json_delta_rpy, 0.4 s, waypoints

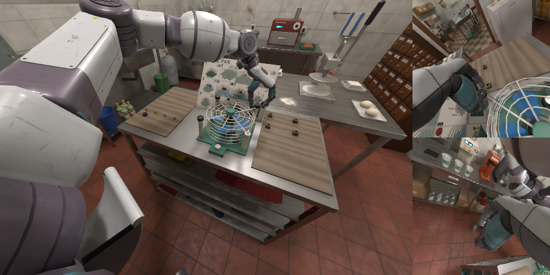R 619 -439 284, 0 0 -100, -100 9 0, 36, tips 21 30 153, 30 86 155, 6 86 155. L 813 299 146, -1 1 -100, -51 86 1, 35, tips 21 -30 153, 30 -86 155, 5 -86 154. Base. Head 45 45. Camera 214 58 497, 50 50 -70, 71 -71 0

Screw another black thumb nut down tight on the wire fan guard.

{"right": {"position": {"x": 0.3, "y": -0.2, "z": 0.0}, "thumb": {"thumb_x": -0.6, "thumb_y": 0.3, "thumb_z": 0.0}, "index": {"index_x": 0.0, "index_y": 0.0, "index_z": 0.1}, "middle": {"middle_x": -0.1, "middle_y": -0.3, "middle_z": 0.0}}, "left": {"position": {"x": -0.1, "y": -1.3, "z": 0.3}, "rotation": {"roll": -0.7, "pitch": -0.8, "yaw": 27.7}, "grip": 0.30, "thumb": {"thumb_x": -0.2, "thumb_y": -0.1, "thumb_z": 0.0}, "middle": {"middle_x": 0.0, "middle_y": -0.7, "middle_z": -0.1}}, "head": {"pan": -0.1, "tilt": 0.0}}
